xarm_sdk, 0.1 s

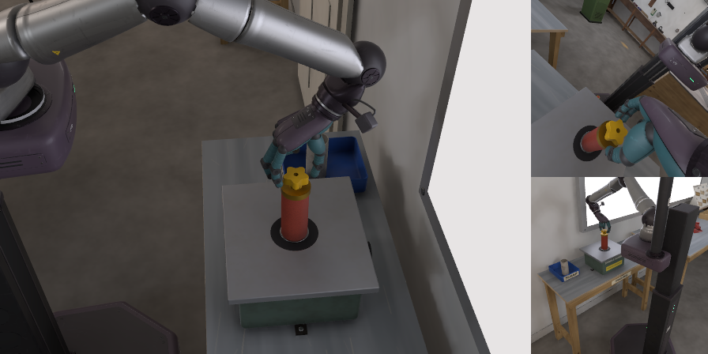R 540 -133 309, 0 0 -100, -100 -7 0, 54, tips 15 12 124, 24 81 126, 6 81 126, -10 40 61, -22 40 55. Camera 338 -938 1098, 13 71 -69, 98 -19 -1
arm.set_servo_cartesian([539.6, -132.6, 309.0, 179.8, 0.0, -86.2])
arm.set_gripper_position(480)
arm.move_thumb(15.3, 11.9, 124.4)
arm.move_index(23.8, 81.2, 125.7)
arm.move_middle(5.7, 80.9, 125.7)
arm.move_ring(-10.0, 40.2, 60.8)
arm.move_little(-21.9, 39.7, 54.8)

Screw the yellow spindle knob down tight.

arm.set_servo_cartesian([539.7, -132.4, 308.7, 179.9, 0.5, -84.0])
arm.set_gripper_position(475)
arm.move_thumb(15.4, 11.8, 124.4)
arm.move_index(23.6, 81.8, 125.7)
arm.move_middle(6.6, 80.7, 125.7)
arm.move_ring(-10.0, 40.1, 63.1)
arm.move_little(-21.6, 39.6, 57.5)
